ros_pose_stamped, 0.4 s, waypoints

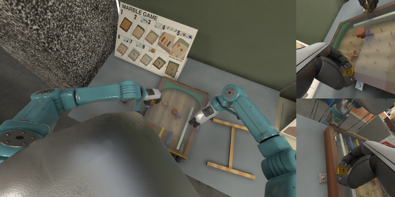R 417 -132 72, 0 -1 -100, -76 65 -1, 19, tips 13 29 124, 24 64 125, 6 62 125. L 419 110 73, 0 2 -100, -76 65 1, 19, tips 15 -30 124, 24 -64 125, 6 -63 125. Base. Camera 138 16 808, 37 15 -92, 41 -91 1
right_pose: {position: {x: 0.4168, y: -0.1318, z: 0.0725}, orientation: {x: -0.418, y: 0.908, z: -0.005, w: 0.000}}
right_gripper: {position: 0.0185}
right_thumb: {thumb_x: 0.0131, thumb_y: 0.0294, thumb_z: 0.1240}
right_index: {index_x: 0.0241, index_y: 0.0636, index_z: 0.1249}
right_middle: {middle_x: 0.0059, middle_y: 0.0624, middle_z: 0.1247}
left_pose: {position: {x: 0.4190, y: 0.1098, z: 0.0726}, orientation: {x: -0.417, y: 0.909, z: 0.007, w: 0.003}}
left_gripper: {position: 0.0186}
left_thumb: {thumb_x: 0.0154, thumb_y: -0.0301, thumb_z: 0.1239}
left_index: {index_x: 0.0236, index_y: -0.0641, index_z: 0.1251}
left_middle: {middle_x: 0.0055, middle_y: -0.0634, middle_z: 0.1249}
base: {forward: 0.0000, left: 0.0000, turn_left: 0.000}

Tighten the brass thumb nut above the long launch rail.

right_pose: {position: {x: 0.4157, y: -0.1326, z: 0.0729}, orientation: {x: -0.039, y: 0.999, z: -0.004, w: -0.001}}
right_gripper: {position: 0.0035}
right_thumb: {thumb_x: 0.0171, thumb_y: 0.0501, thumb_z: 0.1175}
right_index: {index_x: 0.0219, index_y: 0.0550, index_z: 0.1220}
right_middle: {middle_x: 0.0056, middle_y: 0.0551, middle_z: 0.1220}
left_pose: {position: {x: 0.4190, y: 0.1098, z: 0.0726}, orientation: {x: -0.043, y: 0.999, z: 0.002, w: 0.002}}
left_gripper: {position: 0.0041}
left_thumb: {thumb_x: 0.0170, thumb_y: -0.0491, thumb_z: 0.1176}
left_index: {index_x: 0.0221, index_y: -0.0552, index_z: 0.1224}
left_middle: {middle_x: 0.0058, middle_y: -0.0535, middle_z: 0.1210}
base: {forward: -0.0002, left: -0.0002, turn_left: -0.001}
